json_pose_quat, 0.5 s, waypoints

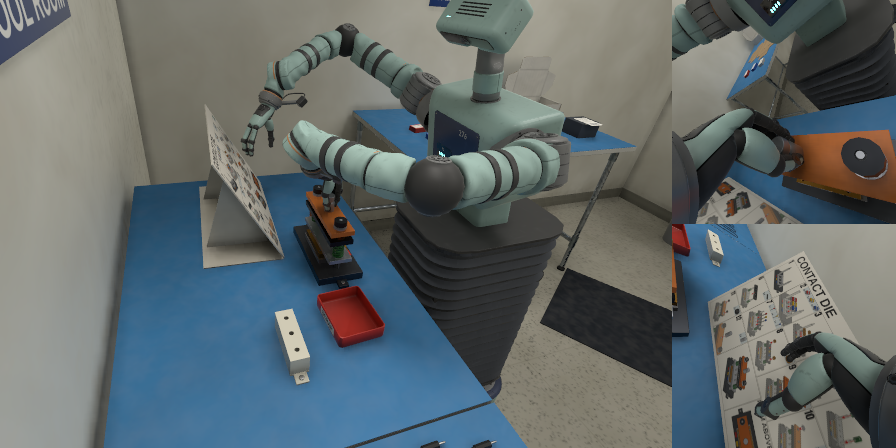R 550 -264 189, 1 0 -100, 82 57 0, 70, tips 12 -2 104, 20 80 105, 6 81 105. L 436 4 148, 0 0 -100, 73 68 0, 15, tips 18 -25 104, 20 -53 105, 4 -53 105. Base. Camera 732 786 619, -32 -78 -53, -94 33 7
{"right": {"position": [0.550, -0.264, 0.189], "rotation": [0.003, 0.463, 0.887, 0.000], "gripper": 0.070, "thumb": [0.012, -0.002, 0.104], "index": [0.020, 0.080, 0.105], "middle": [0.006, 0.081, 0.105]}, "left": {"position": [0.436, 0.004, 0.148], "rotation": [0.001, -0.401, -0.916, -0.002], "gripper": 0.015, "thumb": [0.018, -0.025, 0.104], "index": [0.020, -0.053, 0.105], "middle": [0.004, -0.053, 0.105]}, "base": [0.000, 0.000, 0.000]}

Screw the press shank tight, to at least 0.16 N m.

{"right": {"position": [0.549, -0.264, 0.189], "index": [0.020, 0.081, 0.105]}, "left": {"position": [0.436, 0.003, 0.152], "rotation": [0.000, -0.417, -0.909, -0.003], "gripper": 0.001, "thumb": [0.014, -0.030, 0.103], "index": [0.020, -0.051, 0.104], "middle": [0.005, -0.051, 0.104]}}
